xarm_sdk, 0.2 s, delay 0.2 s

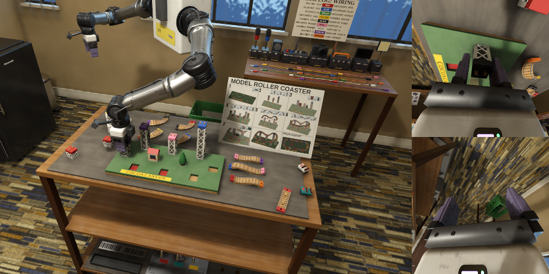R 385 -340 207, 0 0 -100, 0 -100 0, 94. L 494 413 81, -1 -1 -100, -70 -71 1, 40. Base. Camera 754 1316 782, -48 -65 -58, -83 56 6
right.set_servo_cartesian([385.1, -340.1, 207.4, 180.0, 0.0, 0.0])
right.set_gripper_position(850)
left.set_servo_cartesian([493.9, 413.2, 80.6, 179.4, 0.1, -44.5])
left.set_gripper_position(363)
base.move(0.0, 0.0, 0.0)

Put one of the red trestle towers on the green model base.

left.set_servo_cartesian([495.8, 405.3, 119.5, 179.4, 0.1, -44.5])
left.set_gripper_position(436)
base.move(-0.1, 0.1, 0.0)
